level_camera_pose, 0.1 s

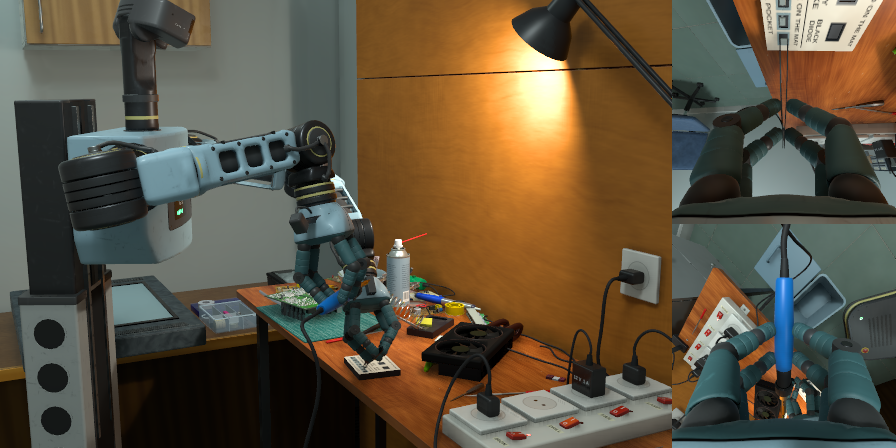R -2 293 1077, 20 96 -17, -91 25 32, 13, tips 19 -14 131, 19 15 130, -19 15 130, -19 -15 130. L 63 449 1273, 16 82 -55, 96 0 28, 3, tips 19 9 130, 19 -10 131, -19 -8 130, -19 8 130. Base. Camera 517, 0 17 99, 100 1 0
R499573519520596483409525532013t500500500i500500500m500500500r500500500 L516612568516582445596500528003t500500500i500500500m500500500r500500500 B500500500

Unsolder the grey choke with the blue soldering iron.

R499573519520596483409525532000t500525487i499461472m499461473r499538472 L516614568516582445596500529001t500499499i500502499m500508497r500493497
